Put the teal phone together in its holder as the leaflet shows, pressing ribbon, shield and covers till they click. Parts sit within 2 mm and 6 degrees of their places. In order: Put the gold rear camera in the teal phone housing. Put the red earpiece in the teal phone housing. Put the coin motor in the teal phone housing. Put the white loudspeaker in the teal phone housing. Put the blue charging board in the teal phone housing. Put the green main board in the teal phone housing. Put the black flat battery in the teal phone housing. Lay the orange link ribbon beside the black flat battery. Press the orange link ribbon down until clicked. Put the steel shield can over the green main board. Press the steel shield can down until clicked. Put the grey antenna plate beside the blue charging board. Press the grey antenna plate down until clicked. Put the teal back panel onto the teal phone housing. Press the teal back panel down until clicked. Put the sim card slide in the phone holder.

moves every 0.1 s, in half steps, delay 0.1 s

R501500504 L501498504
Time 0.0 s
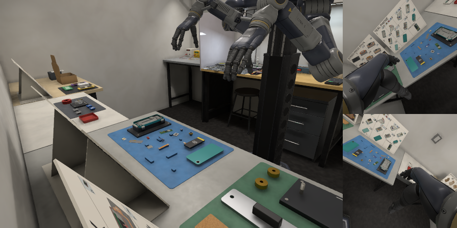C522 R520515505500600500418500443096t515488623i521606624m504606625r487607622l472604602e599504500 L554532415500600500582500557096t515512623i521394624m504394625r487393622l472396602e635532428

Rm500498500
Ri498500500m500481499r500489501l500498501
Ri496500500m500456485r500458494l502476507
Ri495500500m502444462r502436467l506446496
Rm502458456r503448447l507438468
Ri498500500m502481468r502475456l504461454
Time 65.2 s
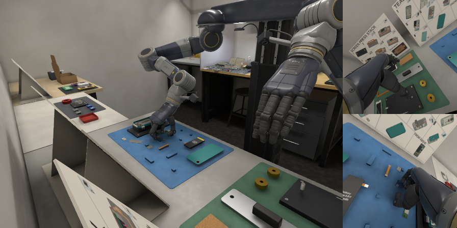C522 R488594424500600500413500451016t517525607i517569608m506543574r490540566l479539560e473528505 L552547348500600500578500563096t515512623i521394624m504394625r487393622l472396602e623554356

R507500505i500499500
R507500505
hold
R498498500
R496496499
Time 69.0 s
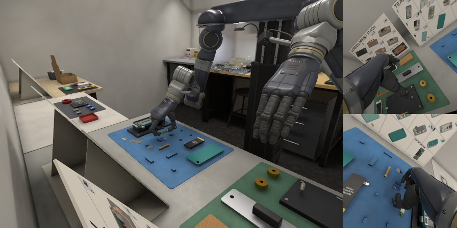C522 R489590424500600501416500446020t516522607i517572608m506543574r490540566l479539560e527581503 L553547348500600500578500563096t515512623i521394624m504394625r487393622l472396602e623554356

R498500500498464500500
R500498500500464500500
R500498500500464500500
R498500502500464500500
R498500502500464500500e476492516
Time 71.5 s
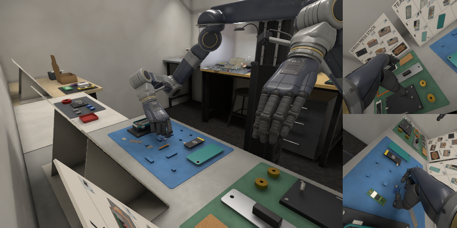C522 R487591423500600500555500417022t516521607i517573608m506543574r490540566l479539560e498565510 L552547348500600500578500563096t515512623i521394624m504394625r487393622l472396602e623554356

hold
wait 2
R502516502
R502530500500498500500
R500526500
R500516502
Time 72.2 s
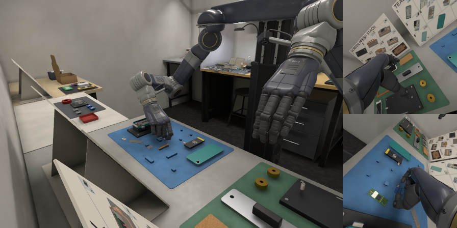C522 R487593423500600500555500417022t516521607i517573608m506543574r490540566l479539560e499566510 L552547348500600500578500563096t515512623i521394624m504394625r487393622l472396602e623554356

R500508502
hold
hold
hold
Rt501505500i501496501
hold
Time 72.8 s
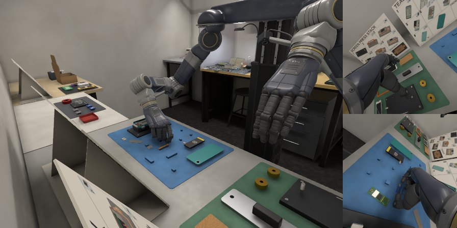C522 R487596423500600500556500417022t516521606i517573607m506543574r490540566l479539560e500566509 L552547348500600500578500563096t515512623i521394624m504394625r487393622l472396602e623554356

R500500502
R501502504i500495500
Rt500501500i500495500
Rt499498500i500495500
Ri500499500
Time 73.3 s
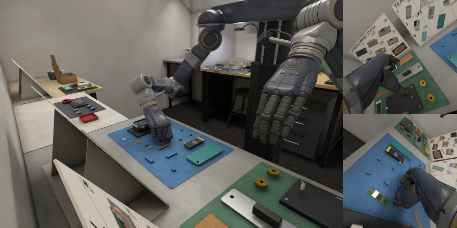C522 R487596423500600500556500417015t517526607i517568607m506543574r490540566l479539560e500566509 L552547348500600500578500563096t515512623i521394624m504394625r487393622l472396602e623554356

Rt500500499i500499499m500500498r500500498l500500498
Rt500502499i500498499m500500497r500500497
Ri500498500m500500497l500500497
Rm500500497r500500497
R500500502l500500498
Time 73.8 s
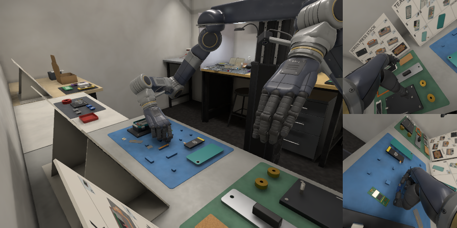C522 R487596423500600500556500417015t517526606i517568607m506543571r491540563l479539557e500566509 L552547348500600500578500563096t515512623i521394624m504394625r487393622l472396602e623554356

Rm500500498r499501498l500501498
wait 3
R500500502
R500494502
R500486502
R500482502
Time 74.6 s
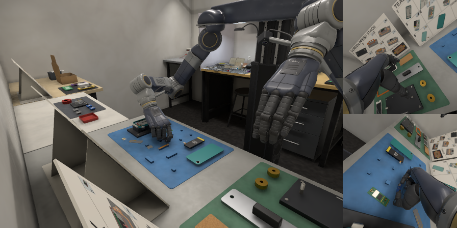C522 R487596423500600500556500417015t517526606i517568607m506543569r490541561l478541555e500566509 L552547348500600500578500563096t515512623i521394624m504394625r487393622l472396602e623554356

R502482502
R502488502
hold
hold
hold
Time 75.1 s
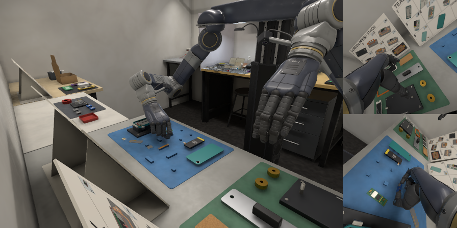C522 R487592423500600500556500417015t517526606i517568608m506543569r490541561l478541555e498565509 L552547348500600500578500563096t515512623i521394624m504394625r487393622l472396602e623554356

R499474508
R497448521
R491448552500498500500t500501500i501496499
R486464581500496500500e507494547
R482482600500496498500e523500557
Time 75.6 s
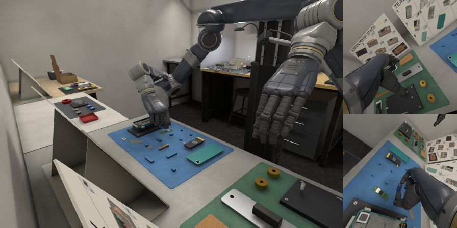C522 R486583431499600500557500418015t517526606i517567608m506543569r490541561l478541555e497564512 L552547348500600500578500563096t515512623i521394624m504394625r487393622l472396602e623554356

R481494606e534504556
R482502600502496500500e531496560
R485506589502496500500e523484561
R487508565e514480551
R493508537e505480536
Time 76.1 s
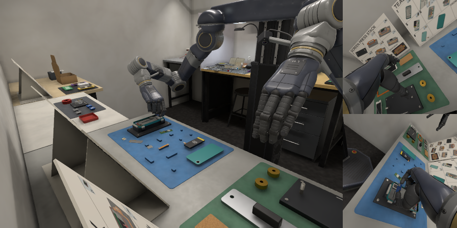C522 R481583456500600500559500419015t517525607i518567608m506543569r490541561l478541555e505563528 L552546348500600500578500563096t515512623i521394624m504394625r487393622l472396602e623554356

R499508518e501488520
R499506508
R502504502
hold
hold
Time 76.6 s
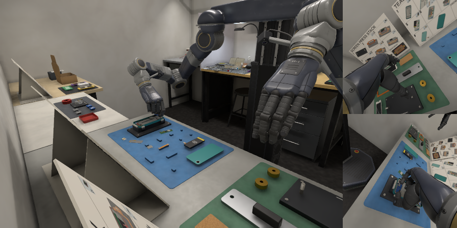C522 R480584460500600500559500419015t517525607i518567608m506543569r490541561l478541555e507560534 L552547348500600500578500563096t515512623i521394624m504394625r487393622l472396602e623554356

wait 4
R500502500500498500500
R500504498
R500504500
R502504500
hold
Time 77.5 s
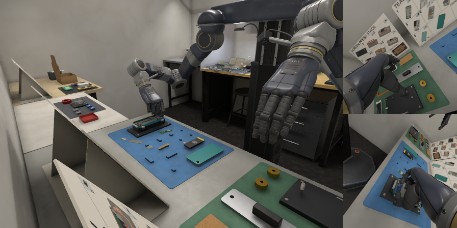C522 R480585460500600500560500420015t517525607i518567608m506543569r490541561l478541555e506560533 L552547348500600500578500563096t515512623i521394624m504394625r487393622l472396602e623554356

hold
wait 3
Ri500499499
Rt501500500i500499500
Rt500498500i500502500
Rt500496500i500503500
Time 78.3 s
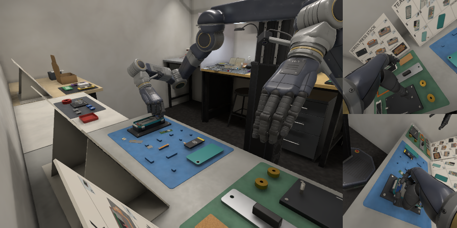C522 R480586459500600500560500420015t518525607i518567608m506543569r490541561l478541555e507561533 L552547348500600500578500563096t515512623i521394624m504394625r487393622l472396602e623554356

Rt499496500i499505500m500500501r500500501l500500501
Rt499498500m500500503r500500502l500500502
Rm500500504
Rm500500504r500500502l500500502
R500492502r500500502
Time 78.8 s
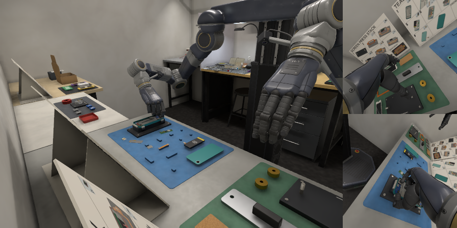C522 R480586459500600500560500420021t516522607i517572608m506543572r490541563l478541557e507561533 L552547348500600500578500563096t515512623i521394624m504394625r487393622l472396602e623554356

R500482502r500500502
R502470502m500500501r500500502
R502460500l501499501
R502466502
R502484502r500500501
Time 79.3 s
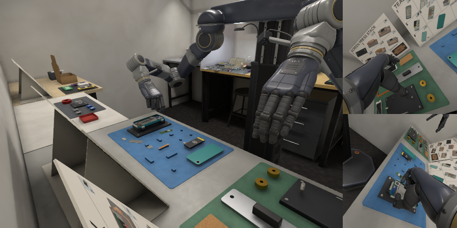C522 R480580460500600500560500420021t516522607i517572608m506543574r490541565l478540558e504558533 L552547348500600500578500563096t515512623i521394624m504394625r487393622l472396602e623554356

Rl500499501
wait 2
Rt504502501i500503502m500500501
Rt526515503i500518508m499499515r500499505l501500501
Rt544535496i501546505m498529545r499509534l500499513
Rt546553482i504558494m497581544r494551554l493522540
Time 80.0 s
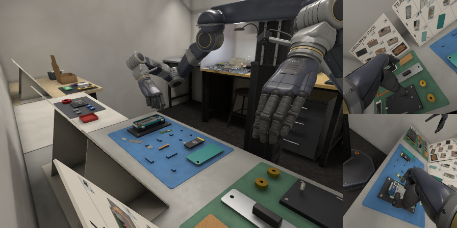C522 R480578460500600500560500420020t523525609i516577611m506542578r490540567l478539560e503558533 L552547348500600500578500563096t515512623i521394624m504394625r487393622l472396602e623554356

Rt524560469i510550482m499602515r493595532l481564537
Rt499551468i509527483m500579487r494595497l481578515
Rt489531480i506511489l486563487
Rt494512491i501500500m500508494l496523487
Rt497496504i494478519m500479513r500496503l499507494
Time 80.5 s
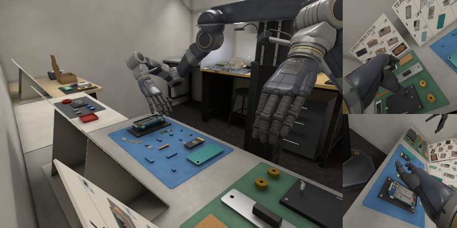C522 R480578460500600500560500420033t566595579i525641600m504644610r483634607l460605599e503558533 L552547348500600500578500563096t515512623i521394624m504394625r487393622l472396602e623554356

Rt493479513i491444530m500431515r502455521l503481512
Rt481465514i492418524m501403482r505411504l511441509
Rt469455503i497428508m502422455r507410466l517423482
Rt471463494m502464454r506443450l514443461
Rt480476493i501484497
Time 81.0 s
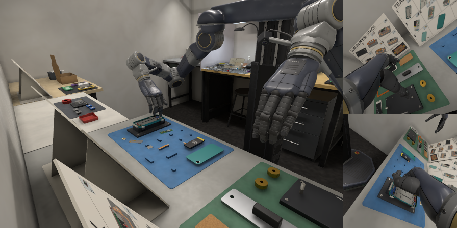C522 R480578460500600500560500420000t543570588i516565628m505551599r487557606l468561599e503558533 L552547348500600500578500563096t515512623i521394624m504394625r487393622l472396602e623554356

Rt491490498i500495499m500499492l504497484
Rt497498497r500500494l501500494
R505498495500508500500t498499499l500500496
R510498488500524500500i500498500l500500497
R514500484500534500500t498499498i500499500
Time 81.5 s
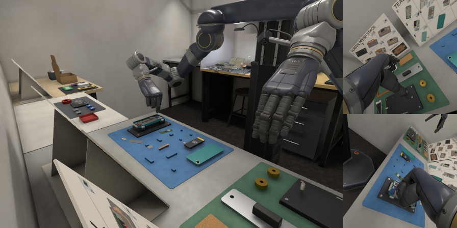C522 R480578459500600500558500418000t524545582i517548625m506544574r490540567l477539561e503558533 L552547348500600500578500563096t515512623i521394624m504394625r487393622l472396602e623554356

R516500484500536500500e529518504
R516498484498538502500
R516498484498538502500
R516498484500538500500
R515500482500538500500
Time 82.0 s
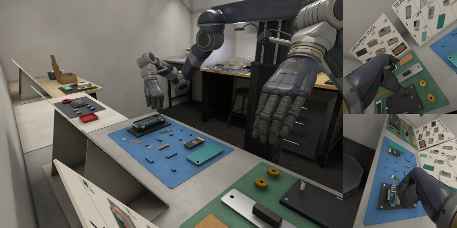C522 R484578454500600500527500404000t522544580i517547624m506544574r490540567l478539560e512564533 L552546348500600500578500563096t515512623i521394624m504394625r487393622l472396602e623554356

R515500482500536500500
R516498484500536500500
R516498484500538500500
R516498484500538500500e522518487
R514500484500536500500e520516485
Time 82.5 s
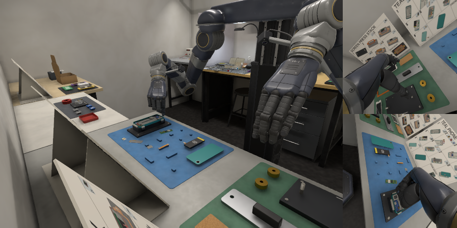C522 R488578449500600500491500400000t522544580i517547624m506544574r490540567l478539560e520570529 L552547348500600500578500563096t515512623i521394624m504394625r487393622l472396602e623554356

R514504484500536500500e525520480
R514508486500538502500e531522475
R511514490500538502500e539524476
R507520495500536500500e545520479
R504524497500534500500e537512492
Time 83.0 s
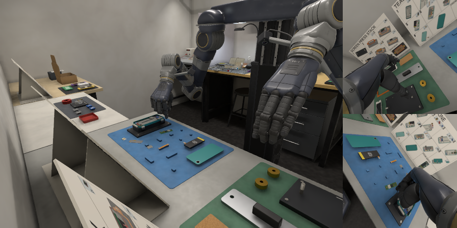C522 R491580445500600500456500410000t522544580i517547624m506544574r490540567l478539560e528575524 L552547348500600500578500563096t515512623i521394624m504394625r487393622l472396602e623554356

R502526500500524500500e516498516
R500528502500510500500e495484537
R500524502e486478541
R500516502e486484528
R500508502e490490516
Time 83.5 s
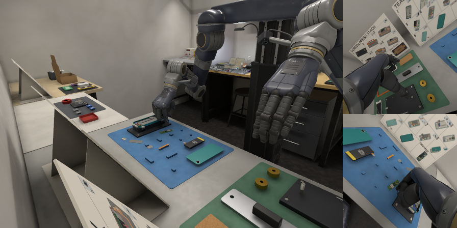C522 R491587444500600500441500419000t522544580i517547624m506544574r490540567l478539560e531574528 L552546348500600500578500563096t515512623i521394624m504394625r487393622l472396602e623554356

Re495496507
hold
R502498502
hold
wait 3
R500508502e498494510
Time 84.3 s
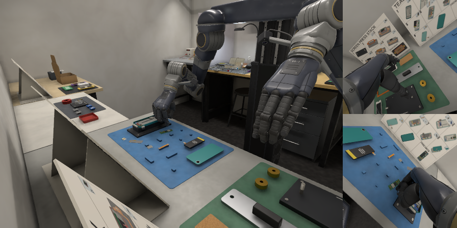C522 R491588444500600500441500419000t522544580i517547624m506544574r490540567l478539560e530573531 L552547348500600500578500563096t515512623i521394624m504394625r487393622l472396602e623554356

R500518502e493488519
R500518502e489486520
R502512500e488488516
R506504497e485490508
R507500493e482494501
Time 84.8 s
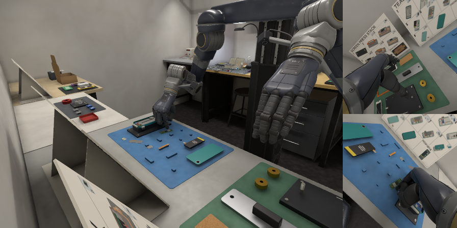C522 R491591444500600500441500419000t522544580i517547624m506544574r490540567l478539560e528570535 L552546348500600500578500563096t515512623i521394624m504394625r487393622l472396602e623554356

R506500489e479496497
R506500487e481498495
R506498487e488502490
R506500489i500501500e494506487
R507500491
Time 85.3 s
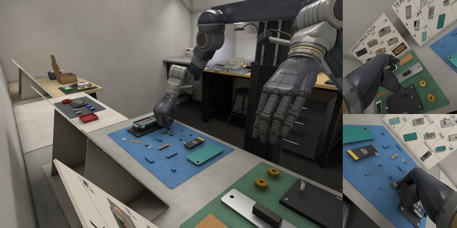C522 R493591441500600500441500419000t522544580i517547624m506544574r490540567l478539560e523569534 L552546348500600500578500563096t515512623i521394624m504394625r487393622l472396602e623554356

R507498493
R504496497i500499500
R501494504i499503501
R499488506i500499500
R499480506i500499500
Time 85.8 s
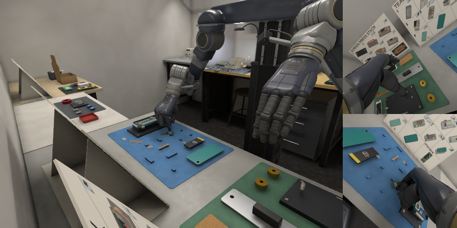C522 R494591440500600500441500419000t522544580i517548625m506544574r490540567l478539560e523570532 L552547348500600500578500563096t515512623i521394624m504394625r487393622l472396602e623554356

R501470504
R502462502
R500464500
R502472500
R502484502
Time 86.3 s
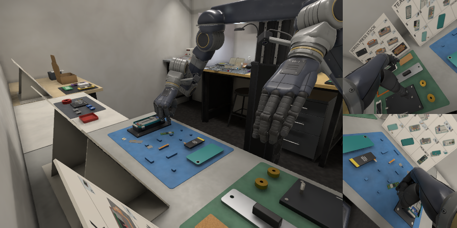C522 R493583440500600500441500419000t522544580i517547624m506544574r490540567l478539560e519571528 L552547348500600500578500563096t515512623i521394624m504394625r487393622l472396602e623554356

hold
hold
hold
Rt499500502i499504501
Rt499498517i498518504
Rt497482538i497539504
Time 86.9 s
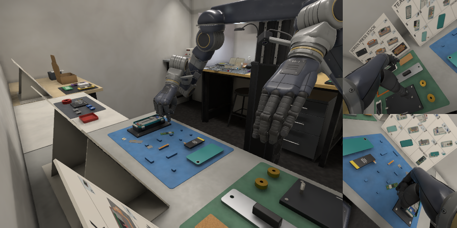C522 R493581440500600500441500419000t521544581i517548624m506544574r490540567l478539560e518571527 L552547348500600500578500563096t515512623i521394624m504394625r487393622l472396602e623554356

Rt494453541i496550500l501500500
Rt495449526i499543496
Rt497460507i501527495
hold
Rt500493498
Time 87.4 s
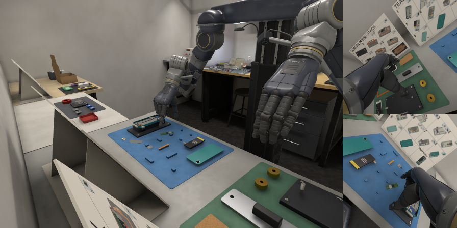C522 R493581440500600500441500419066t515492624i515602625m506544574r490540567l478539560e518571527 L552547348500600500578500563096t515512623i521394624m504394625r487393622l472396602e623554356

hold
hold
R498500498500494500500t500512502i500492502
R497500492500488500500t500516500i500489502
R497502492500484502500t500517497i500488501
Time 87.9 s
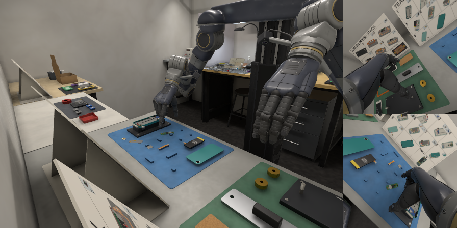C522 R493581440500600500444500417063t515494624i515600626m506544574r490540567l478539560e518570527 L552547348500600500578500563096t515512623i521394624m504394625r487393622l472396602e623554356

R497502492500484502500t500512491i500494499
R497504492498484500500t501512484
R497506494498484500500t501510486i500493489
R497508496500484500500t501512491i500489484
R497508496500484500500t501511496i501490483
